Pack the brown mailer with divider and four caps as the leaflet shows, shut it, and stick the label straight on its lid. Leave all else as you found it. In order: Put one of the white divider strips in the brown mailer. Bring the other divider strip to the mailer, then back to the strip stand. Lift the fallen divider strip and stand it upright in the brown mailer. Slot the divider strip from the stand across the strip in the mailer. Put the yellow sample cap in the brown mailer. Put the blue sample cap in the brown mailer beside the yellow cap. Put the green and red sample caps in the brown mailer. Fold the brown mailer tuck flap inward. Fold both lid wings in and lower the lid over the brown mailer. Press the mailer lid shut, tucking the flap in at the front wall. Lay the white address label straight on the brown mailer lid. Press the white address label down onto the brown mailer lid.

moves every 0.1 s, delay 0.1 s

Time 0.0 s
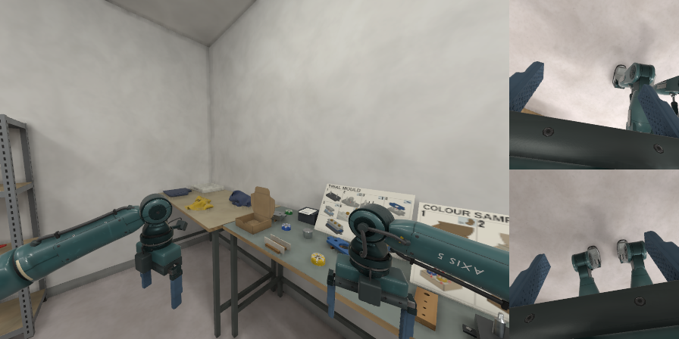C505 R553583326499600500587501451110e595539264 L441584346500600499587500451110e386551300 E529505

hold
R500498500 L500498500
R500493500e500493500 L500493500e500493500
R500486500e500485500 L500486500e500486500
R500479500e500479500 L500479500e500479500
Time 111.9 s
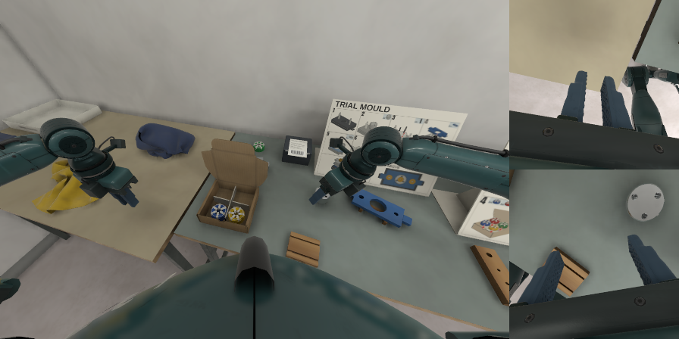C546 R549600326478596515584511554075e623544274 L412598316501600500597499476018e367545256 E500546

R529497499505482500500
R528497499505483499500
R528497499505483499500
R528497499505482500500
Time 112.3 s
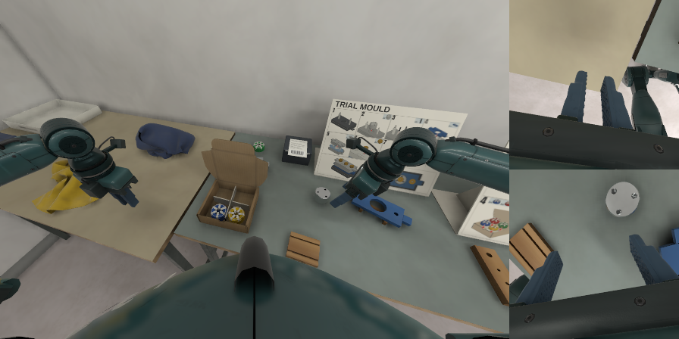C546 R560599326475595516569506572078e628541263 L412598316501600500597499476018e367545256 E500546

R524497499505485500500
R514499500503492499500
hold
hold
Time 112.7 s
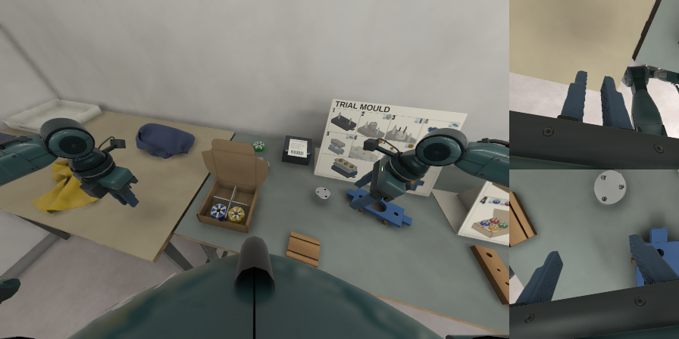C546 R571598325472594517550500586078e631539255 L412598316501600500597499476018e367545257 E500546

hold
hold
B499498499
B498495498
B498492498
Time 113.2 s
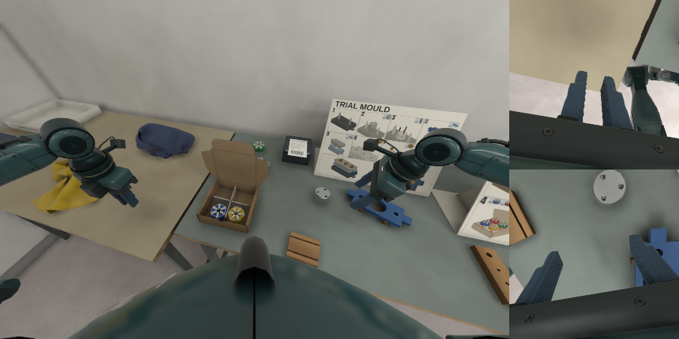C546 R571598325472595517550499586078e631539255 L412598316501600500597499476018e367545256 E500546

B497489497
B496487496
B495484494
B494482494
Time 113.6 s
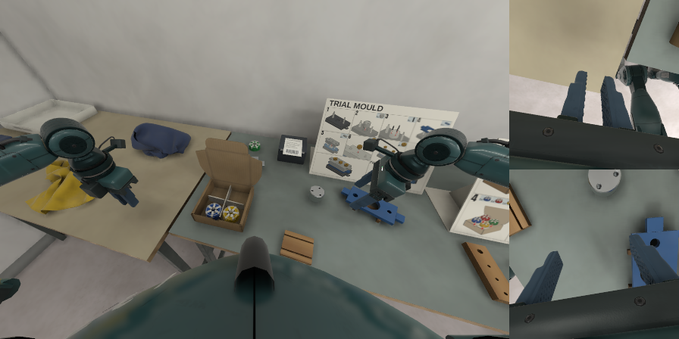C546 R571598325472595517550499586078e631539255 L412598316501600499597499476018e367545256 E500546

B493479493
B492477492
B492474491
B491472491
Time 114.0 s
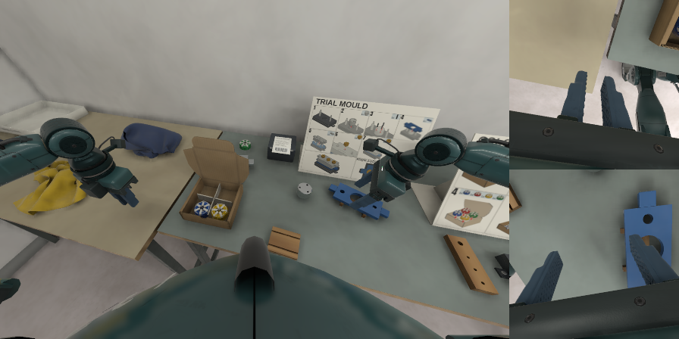C546 R571598325472595517550499586078e631539255 L412598316501600500597499476018e367545256 E500546

B491470490
B490469489
B489467489
B488465488
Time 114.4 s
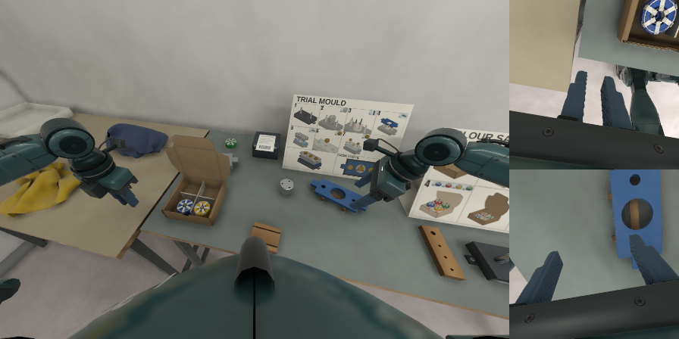C546 R571598326472595517550499586078e633539254 L412598316501600500597499476018e369545257 E500546

B488464488
B488463487
B488462487
B487461487
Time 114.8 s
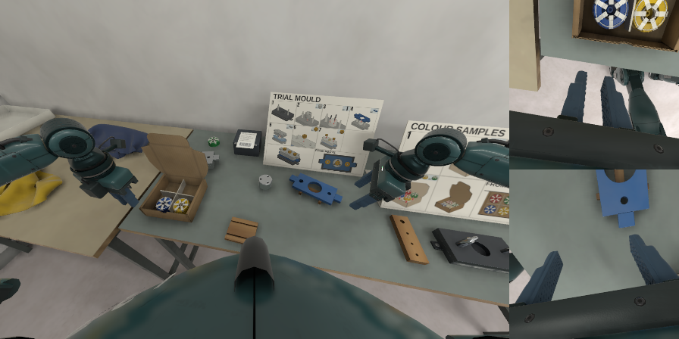C546 R571598325472595517550499586078e631539255 L412598316500600500597499476018e367545256 E500546

B487460487
B487459487
B487460486
B487460486
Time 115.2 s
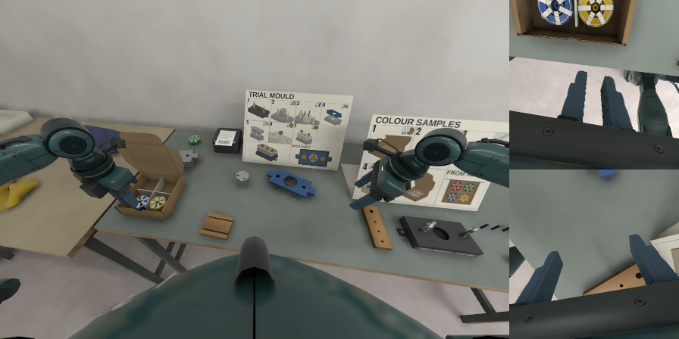C546 R571598326472595517550499586078e631539255 L412598316500600500597499476018e367545257 E500546

B487460487
B487460487
B487461487
B487462487
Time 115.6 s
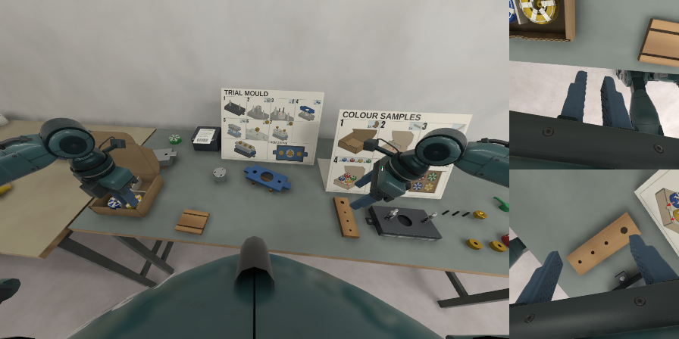C546 R571598325472595517550499586078e631539255 L412598316500600500597499476018e367545256 E500546

B488462487
B488464487
B489465488
B489467489
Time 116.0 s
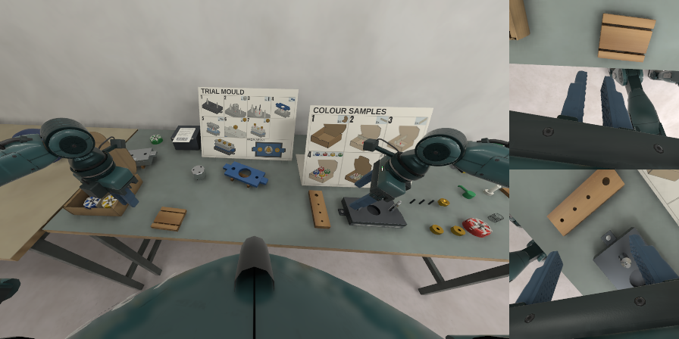C546 R571598325472595517550499586078e631539255 L412598316500600500597499476018e367545256 E500546

B490467490
B490470490
B491472490
B491474491
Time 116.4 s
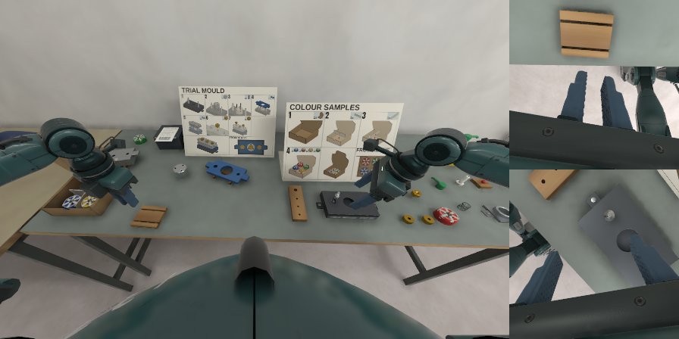C546 R571598326472595517550499586078e632539254 L412598316500600500597500476018e368545257 E500546

B492476492
B493478493
B494480493
B495483494
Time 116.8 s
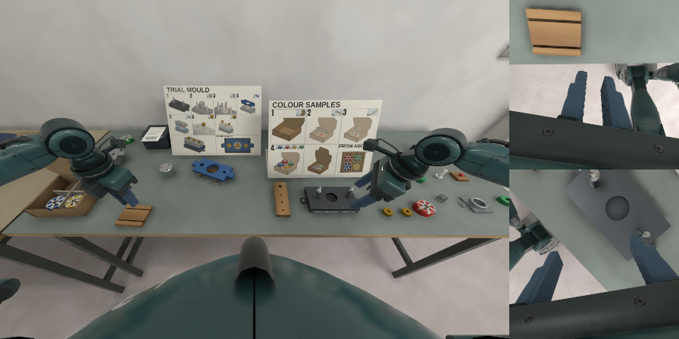C546 R571598326472595517550499586078e631539255 L412598316500600500597499476018e367545257 E500546

B496486495
B496489497
B497492497
B498494498
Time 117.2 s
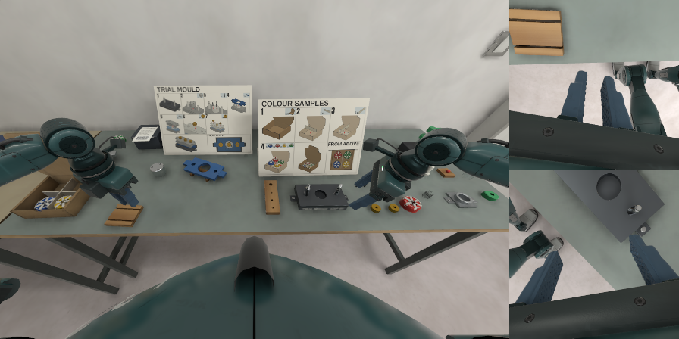C546 R571598325472595517550499586078e631539255 L412598316500600500597499476018e367545256 E500546

hold
hold
hold
R521504503
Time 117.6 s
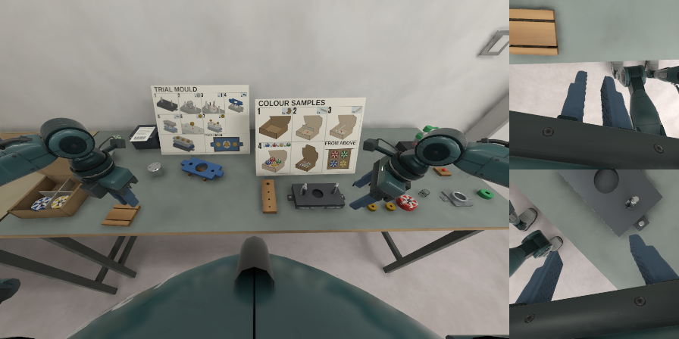C546 R571598325472595517550499586078e631539255 L412598316500600500597499476018e366545256 E500546

R544509505
R555512506
R553511507
R553511507
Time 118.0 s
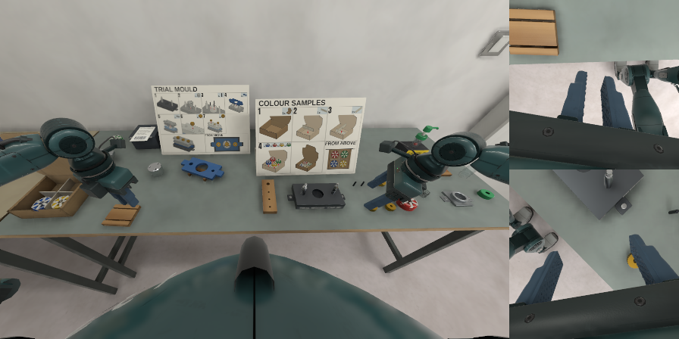C546 R586601327472595517550499586078e632538250 L412598316500600500597499476018e366545257 E500546

R554511507
R554512506
R554511506499500500500
R552511507
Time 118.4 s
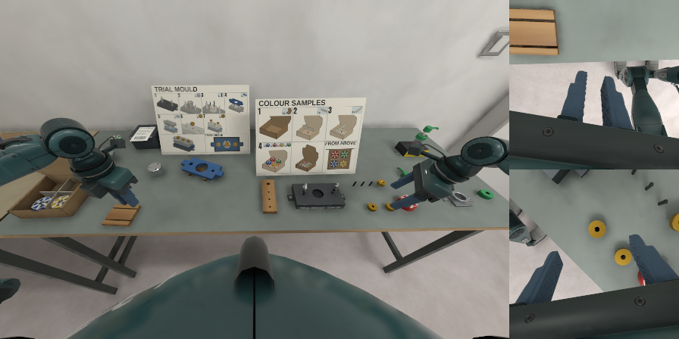C546 R609606330472595517550499586078e632538248 L412598316501600500597499476018e367545256 E500546

R552511508
R553511507
R549510506
R531506504
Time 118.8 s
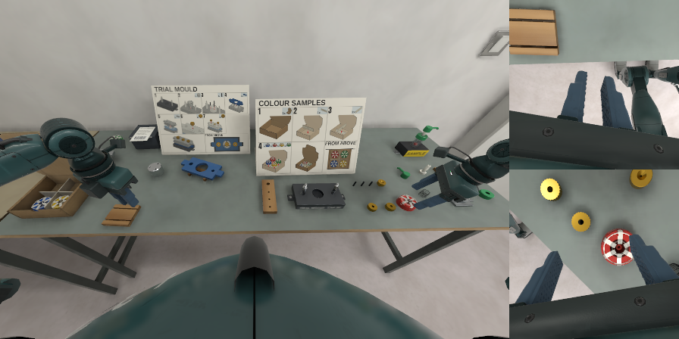C546 R631611333471595516550501587078e631541253 L412598316501600500597499476018e367545256 E500546

R511502501
hold
R500500500
R499502501
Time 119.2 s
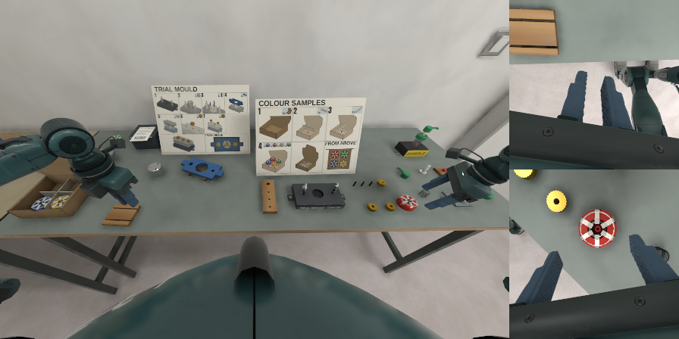C546 R639612334472595516550500587078e630543256 L412598316501600500597499476018e367545256 E500546

R496509505e498499505
R492515509
R491517510
R493516507
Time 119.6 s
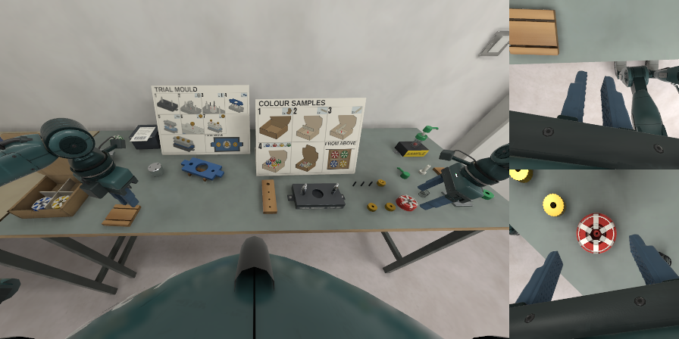C546 R638616336472595516550500586078e629543259 L412598316501600500597499476018e367545257 E500546

R495515504
R496513503
R496513503
R497512502
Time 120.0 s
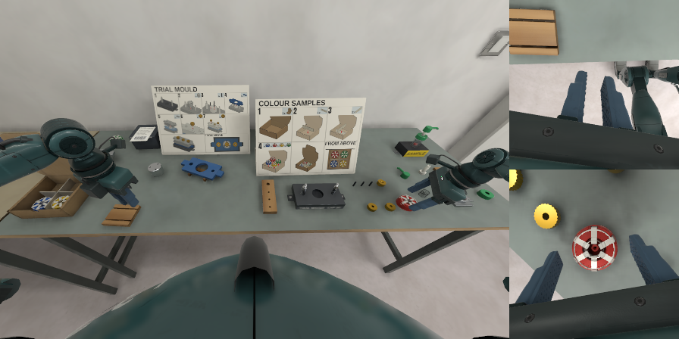C546 R635622338472595516550500586078e628546262 L412598316501600500597499476018e367545256 E500546

R498507501
hold
hold
R500500500500500500496
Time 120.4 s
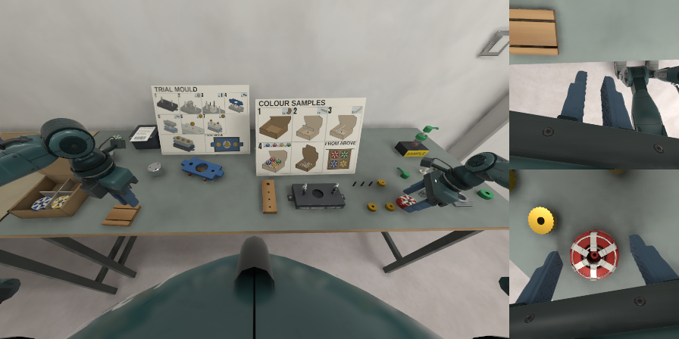C546 R634626339472595516550500586078e627547263 L412598316501600500597499476018e367545256 E500546

hold
R500500500500500500496
R500500500500500500496
hold
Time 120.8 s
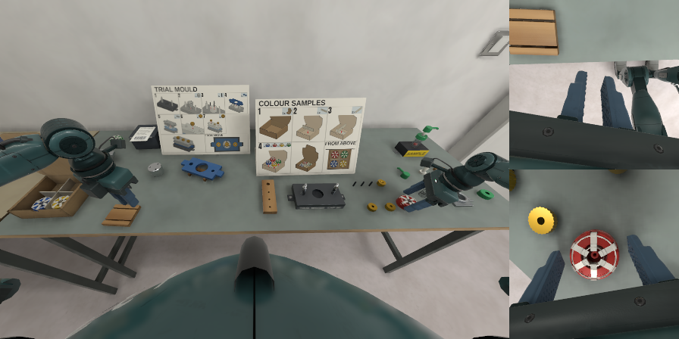C546 R634626339472595516550500586074e627547263 L412598316501600500597499476018e367545256 E500546

R500500500500500500496
hold
R500500500500500500496
hold
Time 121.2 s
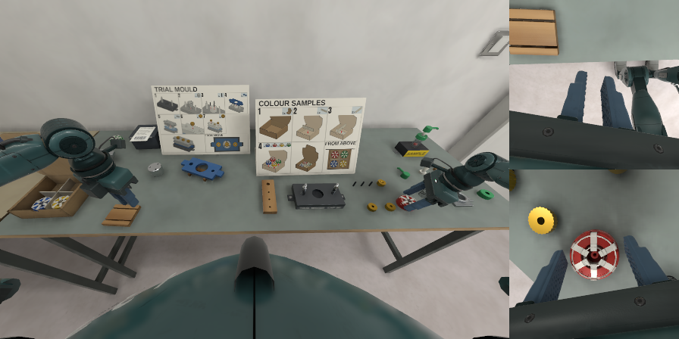C546 R634626339472595516550500586063e627547263 L412598316501600500597499476018e367545256 E500546

R500500500500500500496
hold
R500500500500500500496
hold
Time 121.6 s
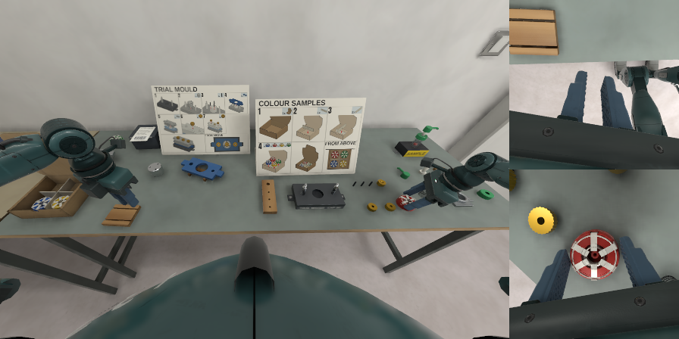C546 R634626339472595516550500586056e627547263 L412598316501600500597499476018e367545256 E500546

R500500500500500500496
hold
R500500500500500500496
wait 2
R500487500 L497500505505496500515
R499473500 L495500510509491499531
R499467499 L493500511511489499500
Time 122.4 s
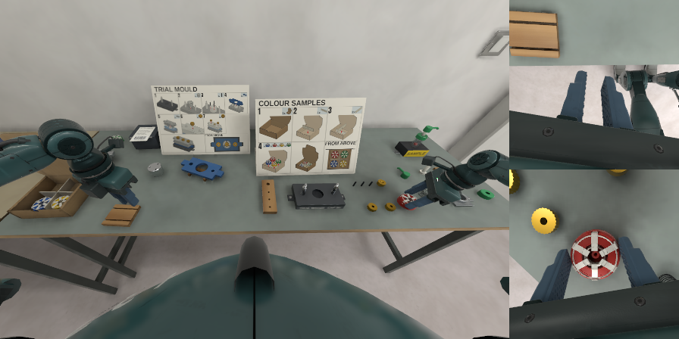C546 R634622339472595516550500586056e628547262 L412598318500600504598500480023e366544256 E500546

R495470498 L493500512512489499537
R483476497 L493500513512489499500
R469482494 L493500512511490499534
R458486491 L492500512511490500500
